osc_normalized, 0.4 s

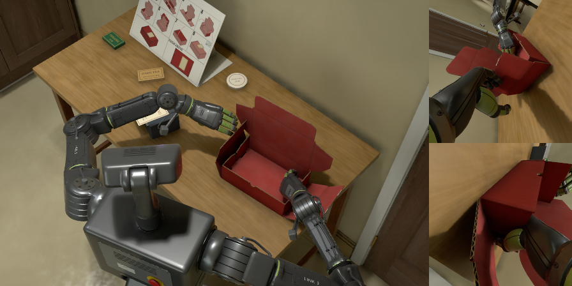R 473 -270 22, 74 -25 -62, 22 97 -12, 0, tips 16 39 124, 18 52 126, 7 52 124, -12 74 122, -28 76 109. L 518 28 128, 47 -33 -82, 22 94 -26, 55, tips 15 -12 124, 21 -82 125, 4 -82 125, -12 -82 122, -27 -85 109. Base. Camera -481 -414 1497, 54 26 -80, 41 -91 -1

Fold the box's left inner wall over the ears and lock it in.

[0.000, 0.000, 0.000, 0.000, 0.000, 0.000, 1.00, 0.000, 0.000, 0.000, 0.000, 0.000, 0.000, 0.000, 0.000, 0.000, 0.000, 0.000, 0.000, 0.000, 0.000, 0.000, 0.044, -0.333, -0.048, -0.059, -0.270, 0.075, -0.16, 0.000, 0.000, 0.000, 0.000, 0.000, 0.000, 0.001, -0.002, 0.008, 0.000, 0.000, 0.000, 0.000, 0.000, 0.000, 0.000, 0.000, 0.000]
